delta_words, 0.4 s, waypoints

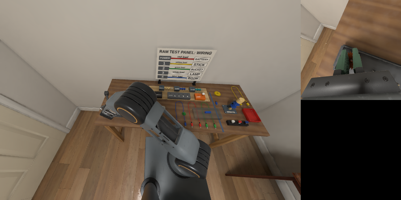R -296 630 394, -32 68 66, 90 1 43, 13. Base. Camera 724, 0 82 58, 100 0 0

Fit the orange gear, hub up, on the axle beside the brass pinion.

R down 4 tipaway 0 close 12 B500500500
